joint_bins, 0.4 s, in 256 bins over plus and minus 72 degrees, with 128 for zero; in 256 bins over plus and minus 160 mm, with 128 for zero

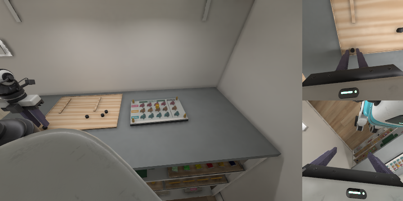R joints -8 136 51 108 -34 102 -130, 292 -231 383, 0 0 -100, 0 100 0, 128. L joints 89 135 -97 87 -89 83 1, 27 710 40, 0 0 -100, 76 -65 -1, 29. Torso joints 330. Base. Head 43 39. Camera 133 58 491, 57 53 -63, 68 -73 0

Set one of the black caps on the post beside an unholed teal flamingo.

128 128 128 128 128 128 128 255 130 127 123 126 128 124 127 58 128 128 128 128 128 128
